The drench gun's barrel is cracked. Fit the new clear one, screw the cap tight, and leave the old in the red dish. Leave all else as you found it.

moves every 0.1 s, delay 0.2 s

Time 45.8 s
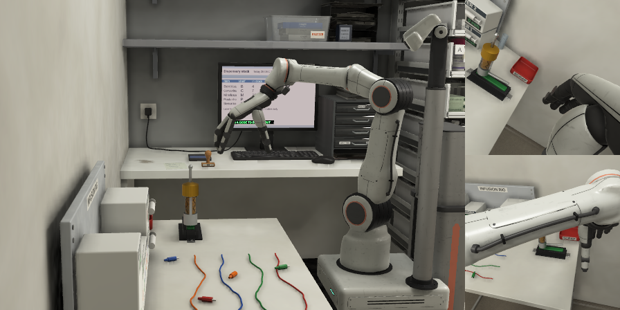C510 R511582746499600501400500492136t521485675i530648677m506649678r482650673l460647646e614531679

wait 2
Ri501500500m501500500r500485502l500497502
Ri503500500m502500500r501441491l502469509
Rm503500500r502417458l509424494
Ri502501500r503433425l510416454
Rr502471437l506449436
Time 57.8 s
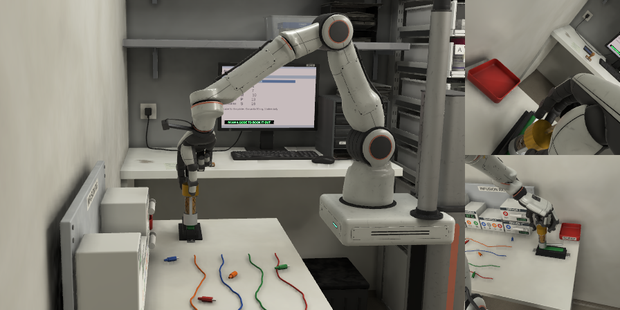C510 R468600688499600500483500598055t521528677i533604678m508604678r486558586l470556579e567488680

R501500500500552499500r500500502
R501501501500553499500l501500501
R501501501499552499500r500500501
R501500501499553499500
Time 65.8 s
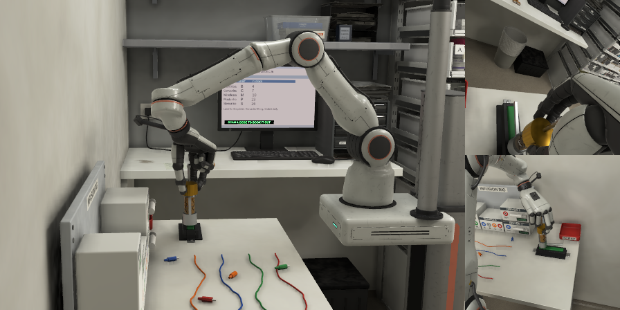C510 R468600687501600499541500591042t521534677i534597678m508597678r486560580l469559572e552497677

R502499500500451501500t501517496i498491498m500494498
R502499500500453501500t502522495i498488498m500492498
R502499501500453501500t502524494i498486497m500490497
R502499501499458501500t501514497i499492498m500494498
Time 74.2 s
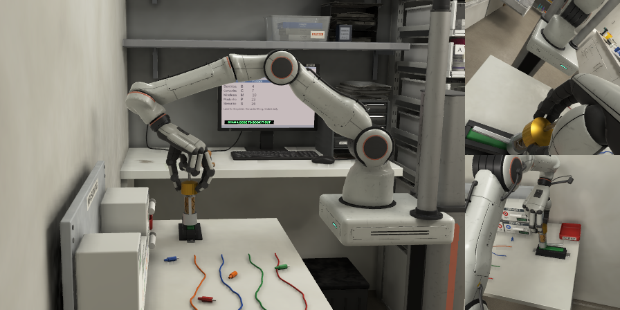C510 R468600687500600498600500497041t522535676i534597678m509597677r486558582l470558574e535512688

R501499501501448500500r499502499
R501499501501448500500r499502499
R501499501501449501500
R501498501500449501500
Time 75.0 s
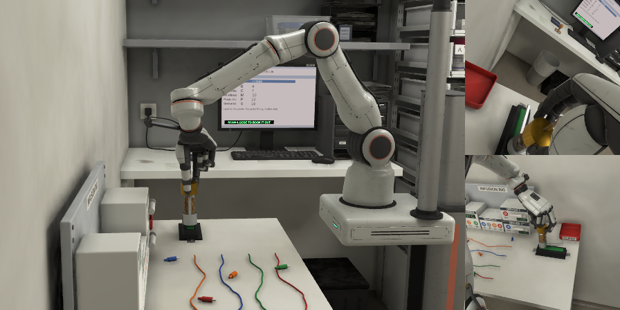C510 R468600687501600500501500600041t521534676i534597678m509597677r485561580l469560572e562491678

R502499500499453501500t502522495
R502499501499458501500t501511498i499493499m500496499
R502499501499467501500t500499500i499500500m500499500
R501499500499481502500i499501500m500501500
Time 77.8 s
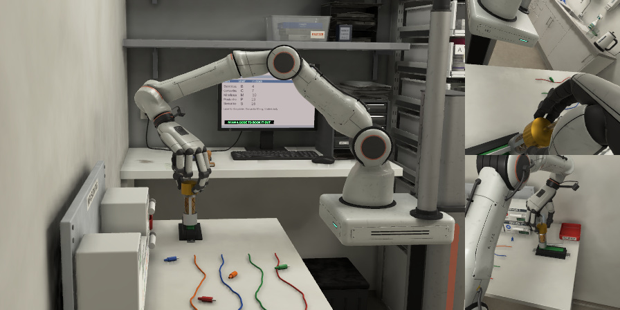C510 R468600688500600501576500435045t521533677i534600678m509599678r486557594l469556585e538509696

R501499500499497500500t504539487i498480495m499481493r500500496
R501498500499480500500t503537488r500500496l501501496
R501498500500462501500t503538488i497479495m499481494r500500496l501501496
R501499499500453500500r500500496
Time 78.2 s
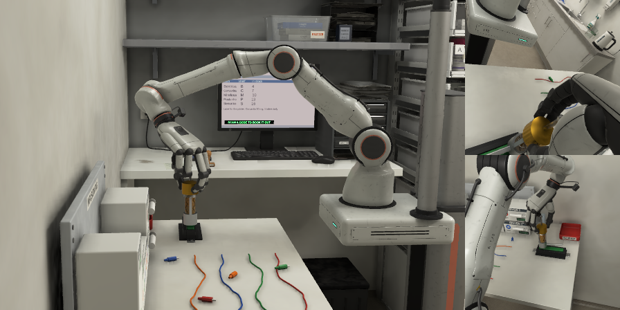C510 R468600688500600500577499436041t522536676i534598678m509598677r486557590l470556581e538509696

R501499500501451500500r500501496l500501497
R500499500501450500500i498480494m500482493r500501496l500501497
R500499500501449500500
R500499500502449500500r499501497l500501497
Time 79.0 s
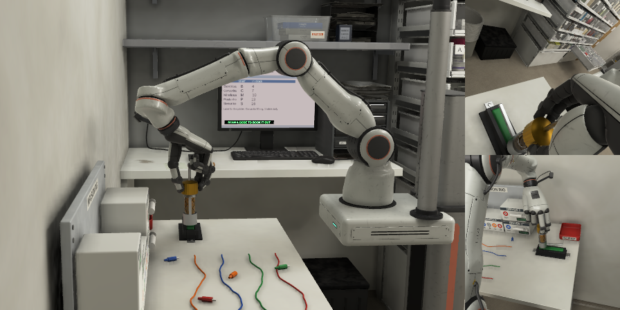C510 R468600687500600499574500567040t520536676i534597678m509597677r486558581l469559573e543504679

R501499501500448501500t505539487r500502499l500500499
R501499501500450501500
R501499501500450501500
R502499501500452501500
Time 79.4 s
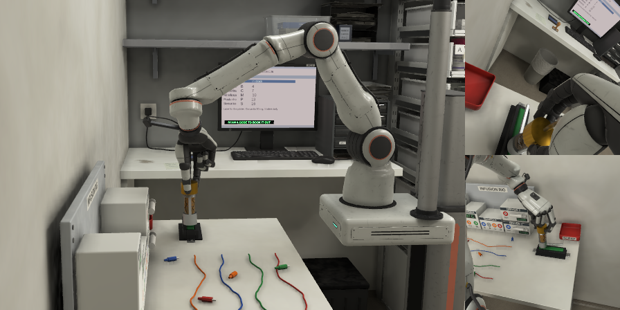C510 R468600687501600500504500600040t520535676i534597678m509597677r486560580l469559573e561491678

R502499501500454501500
R502499501499457501500
R502499501499466501500
R501498501499477502500
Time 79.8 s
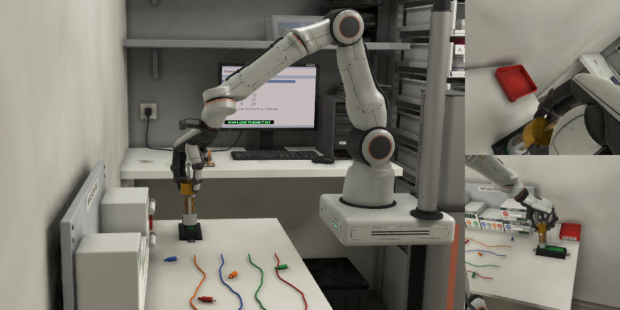C510 R468599687501600501434500575040t520536676i534597678m509597677r486561580l469559572e579483684

R500496501499491501500
R500494501
R500492500
R501492500
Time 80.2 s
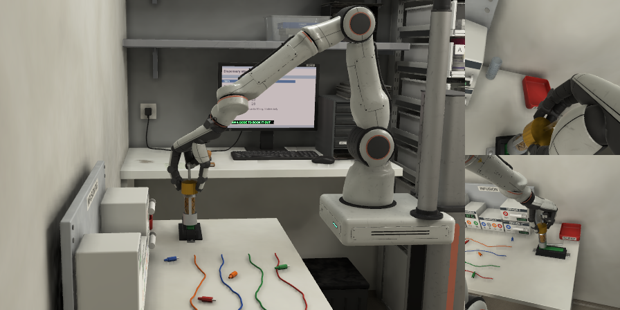C510 R468599687501600501412500547040t520536676i534597678m509597677r486561580l469559572e587481687

hold
R500497501
R500498501
Rt506539487
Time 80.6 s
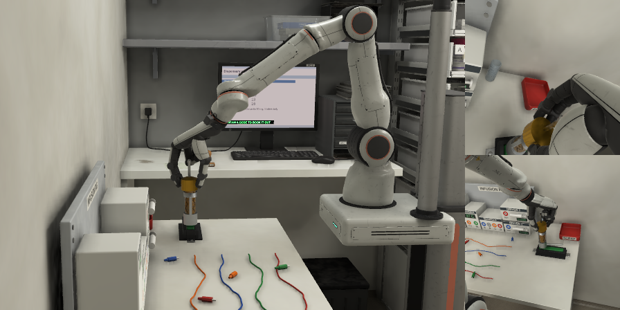C510 R468597687500600501412500547040t520536676i534597678m509597677r486561580l469559572e588481688

hold
hold
R501500501
hold
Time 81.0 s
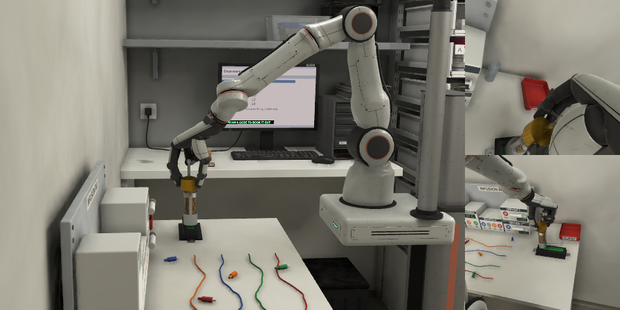C510 R468596687500600500412500547040t521536676i534597678m509597677r486561580l469559572e588481688

R500499501
hold
hold
R501488501
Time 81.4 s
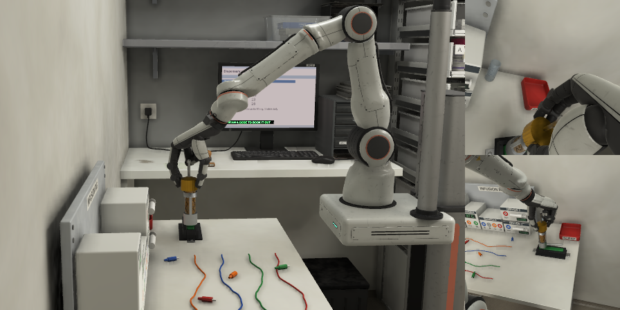C510 R468597687500600500412500547040t521536676i534597678m509597677r486561580l469559572e588481688

R503478501500501501500
R513472501500505501500
R526475502500511500500
R535483503500515500500
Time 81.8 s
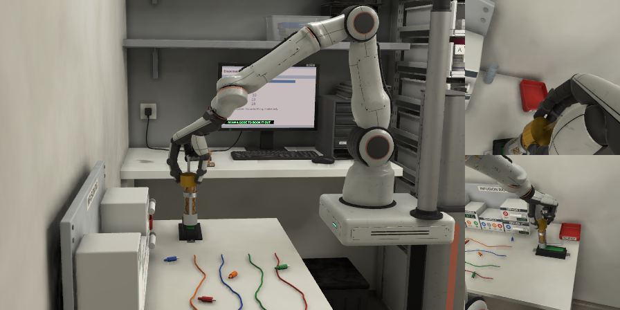C510 R468592688500600500412499548040t521536676i534597678m509597677r486561580l469559572e591480688

R541494504500517499500
R543500504500518499500
R542503504500518499500
R536515503500516498500
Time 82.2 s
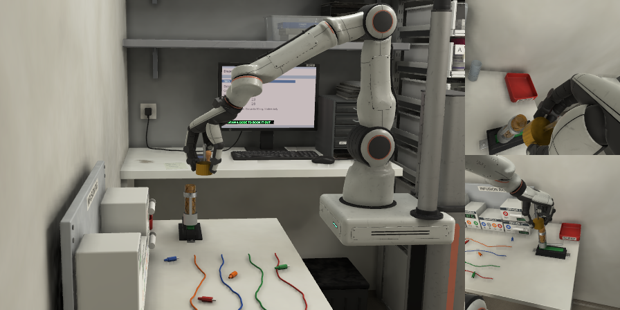C510 R482585689499600500424499565040t521536676i534597678m509597677r486561580l469559572e604479690

R528530503501512498500i497479494m500483494
R517545502501507498500
R506551501
R501553500
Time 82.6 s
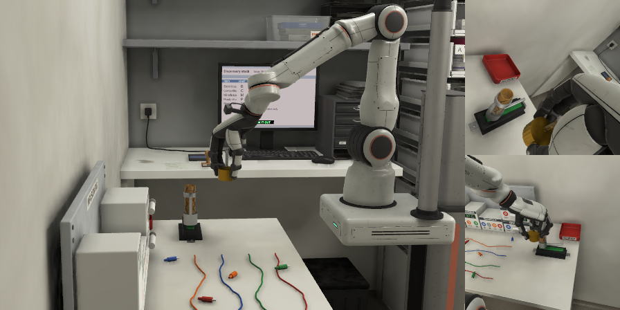C510 R497592690499600500441499581040t521536676i534597678m509597677r486561580l469559572e609480691

R501551500
R501549501
R501542501
R502535500
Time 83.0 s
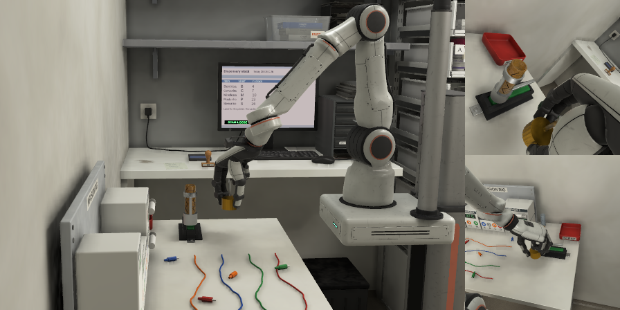C510 R499615690501600501443500582040t521536676i534597678m509597677r486561580l469559572e593480686

R501529500
R500519500
R501512501
R501506500
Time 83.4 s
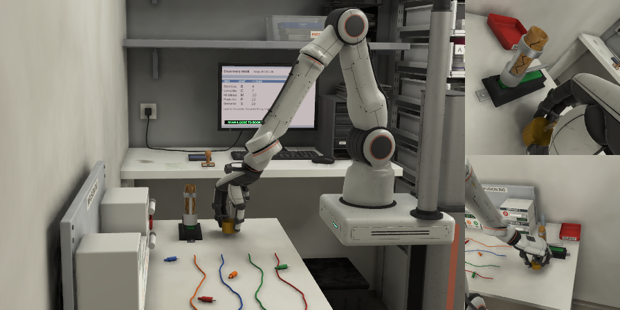C510 R499632690501600501443500582040t521536676i534597678m509597677r486561580l469559572e579483682

hold
hold
hold
R500499501
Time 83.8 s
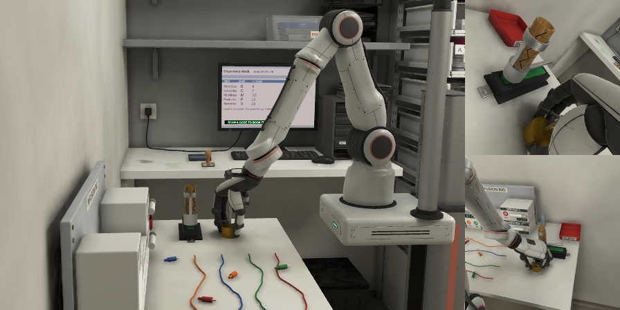C510 R499634690500600501443499582040t521536676i534597678m509597677r486561580l469559572e576484681

hold
R500500500
hold
R501499501
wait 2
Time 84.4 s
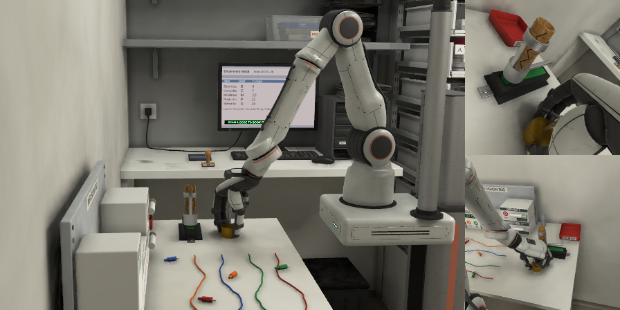C510 R499634690500600501443499582040t521536676i534597678m509597678r486561580l469559572e576484681

R500499500
hold
R500500500t503520495i498489497m500491497
Rt500501500i500499500m500499500
Rt500499500i500501500m500501500
Rt500499500i500501500m500501500
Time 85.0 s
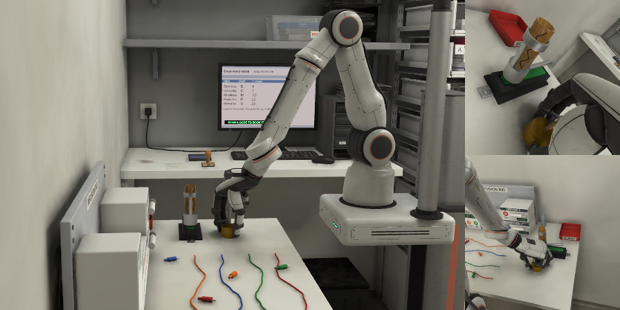C510 R498634690500600501443499582041t522535676i534598678m509597678r486561580l469559572e576484681

Rt500499500i500502500m500502500
Rt500498500i500503500m500503500r501500500l499500500
Rt500495500i500506500m500506500r501497504l500498504
Rt500496500i500504500m500504500r501496505l500498505
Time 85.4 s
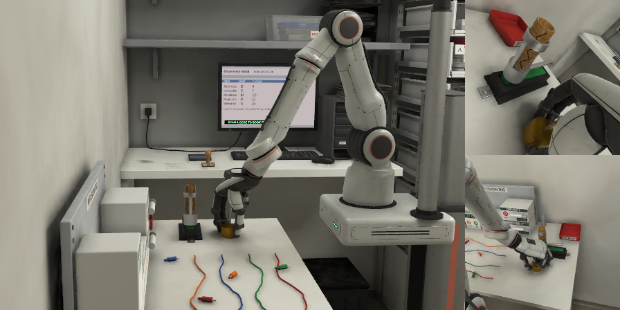C510 R498634690500600501443499582046t521532676i534600678m509600678r486561580l469559572e576484681

Rt500498500i499501500r499498508l502498508
Rr499499506
R501493501t500499500i500501500m500502500l501500504
R501483501r500500503l500500502
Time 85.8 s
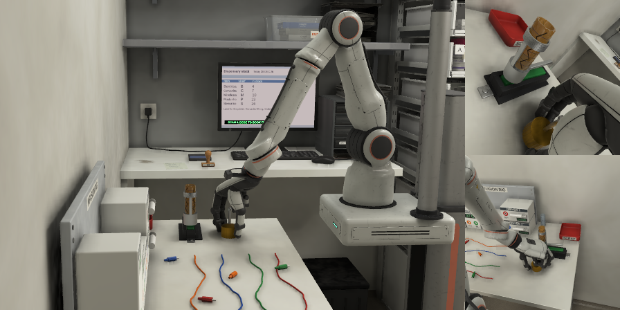C510 R499634690500600501443499582054t521529676i534604678m509604678r486558587l469556579e576484681

R501471500r500500503l500500503
R501458500r500500503
R500449500r500500503
R500447501l501499501
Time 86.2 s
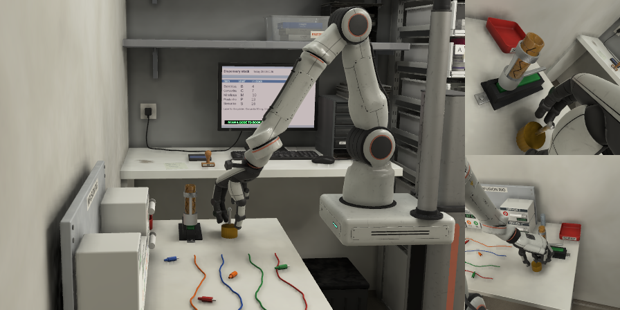C510 R499625690500600501443499582056t521528676i534605678m509606678r486557591l469556583e583482683

R500446501t500505500i500495500m499495500
R500445500
R490453499500499499500i500495500m500495500
R473464498500497499500i500499500m500499500
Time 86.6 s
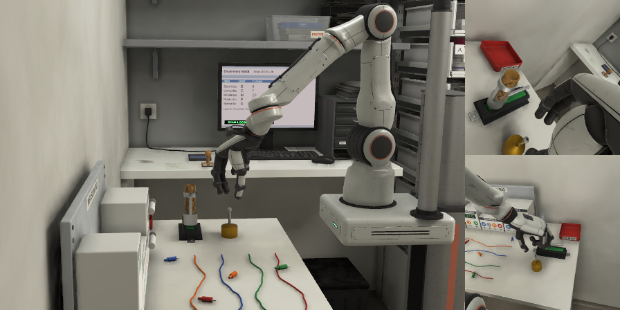C510 R499601690499600501443499582051t521530676i534603678m509603678r486557594l470555585e602479689

R459480497500496499500t501505499i499498499m500497499r500500498l500500498
R450492496500496499500t500499500i499500500m500499500r499500500l501500500
R449502495500495500500t500503500i500498500m500498500r500500499l500500499
R454510496500495501500t500499501i500500501m500500501r500500501l500500501
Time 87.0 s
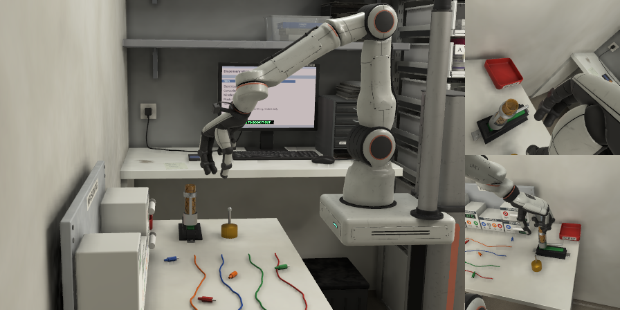C510 R486588689501600501439500580043t522535676i533599677m509599677r486557593l470555584e602479689

R469516498i500501500
R485522499500499502500t500504499i500498499m500497499r500500499l500500499
R497523500t500505500i500495500m500494500r500500501l501500500
R501518501t500510500i500490501m500490500r500500501
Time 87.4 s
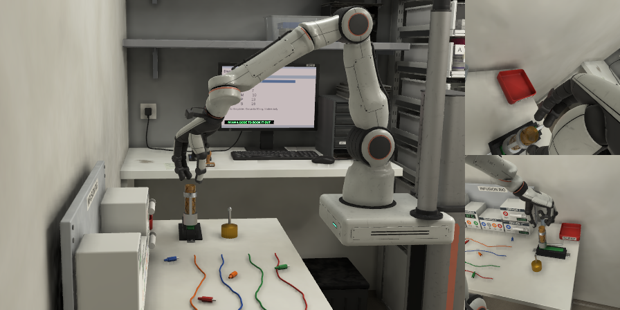C510 R469593687502600501435501576044t521534677i533599678m509599678r486557593l470555584e584482685

R502510501t500510500i500490500m500489500l500500501
R501503501t500509500i500494500m500494500
Rt500498500i500494500m500500499
Rt500504498i500498499m500497498r500500499l501500499
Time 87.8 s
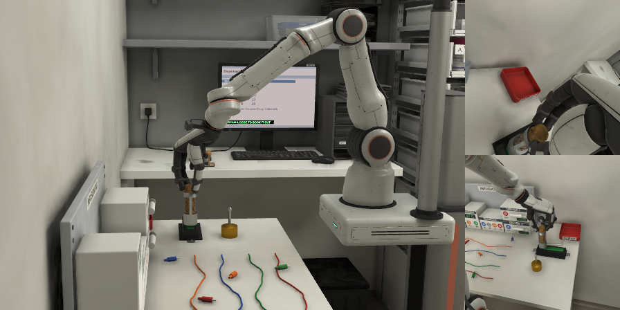C510 R468600687500600501435499576025t522543677i533589678m509589678r486557594l470555585e580483684

Rt500509497i499497499m500495498r500500496l501501496
R501495500
R501486500r500500496l501501496
R501474500r500500496l501501496
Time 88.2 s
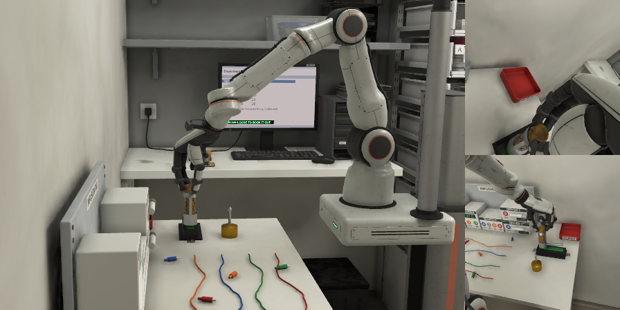C510 R468600687500600501435499576024t522543676i533588678m509589678r486557591l470556582e580483684

R501462501i500496498r500500496
R499455502t500509498m500495498r500501496l500501497
R496452503t501510498i500496499m500494498r500501496l500501497
R485462508t501512497i499495499r500501496l500501497
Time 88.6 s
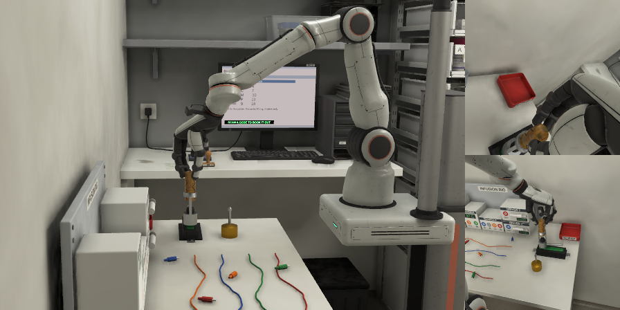C510 R468587687500600501435499576024t522543676i534588678m509589678r486557586l470557578e585482685

R471481517m500493498r499501496l500501497
R460497524r499501497
R457504526499499500500r499502498l500501498
R457506525
